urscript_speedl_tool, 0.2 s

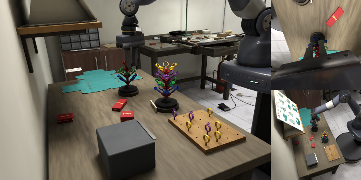R -27 208 836, -1 100 1, -77 0 -64, 21. Base. Camera 1151, -2 36 93, 100 6 0

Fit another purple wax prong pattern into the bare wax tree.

speedl(in_tool([-0.017, 0.000, 0.014, 0.00, 0.00, 0.00]), a=5)
rq_move(208)
set_base([0.000, 0.000, 0.00])
